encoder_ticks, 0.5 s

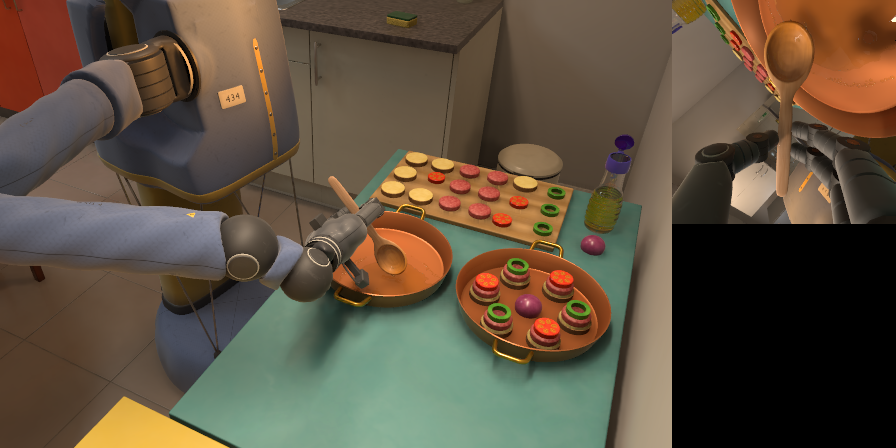R joints 100 68 -104 111 -27 64 -72, 626 -198 122, -33 91 -26, -63 -42 -65, 12, tips 0 -17 176, 15 17 178, -15 18 177. Torso joints 447. Base. Camera 1136 -894 729, -51 63 -59, 78 62 0
3188,2821,866,3309,1738,2776,1228,12,0,-17,176,15,17,178,-15,18,177,447,0,0,2048

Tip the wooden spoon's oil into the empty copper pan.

3299,2770,826,3340,1564,2676,1179,0,0,-5,171,15,7,174,-15,8,174,447,0,0,2048
